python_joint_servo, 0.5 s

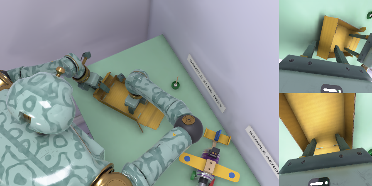R joints 84 12 -109 90 103 -82 5, 417 -18 14, 0 0 -100, 99 17 0, 64. L joints 13 35 -31 129 71 -102 95, 366 133 45, 30 -38 -87, 17 -88 44, 60. Torso joints 414. Base. Camera -59 -370 1383, 35 25 -90, 64 -77 3
right.servo_j([1.467, 0.204, -1.903, 1.564, 1.803, -1.435, 0.089])
right.gripper.move(0.064)
left.servo_j([0.228, 0.602, -0.542, 2.258, 1.243, -1.779, 1.655])
left.gripper.move(0.060)
torso.move(0.414)
base.move(0.000, 0.000, 0.000)

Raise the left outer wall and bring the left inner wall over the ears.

right.servo_j([1.443, 0.198, -1.909, 1.542, 1.782, -1.419, 0.076])
left.servo_j([0.239, 0.619, -0.456, 2.097, 1.545, -1.581, 1.378])
left.gripper.move(0.042)
